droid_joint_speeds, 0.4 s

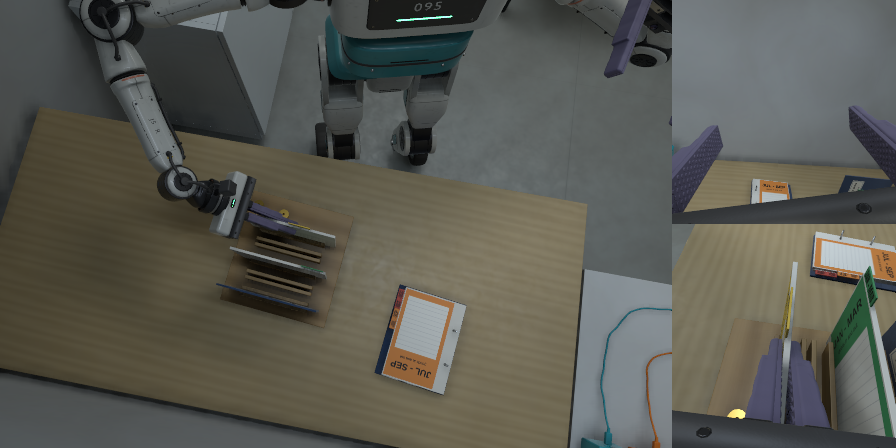R joints 101 80 -124 99 -33 47 -87, 458 -286 127, 27 74 -61, 94 -34 0, 5. L joints 31 53 40 144 -92 83 44, 383 263 518, 87 -48 -7, -43 -83 37, 128. Torso joints 375. Base. Camera 646 -198 1106, -19 1 -98, 8 100 0

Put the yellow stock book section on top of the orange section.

[0.17, 0.01, 0.11, 0.13, -0.19, 0.07, 0.38, 1.00, 0.00, 0.00, 0.00, 0.00, 0.00, 0.00, 0.00, 0.00, 0.000, 0.000, 0.000, 0.000]
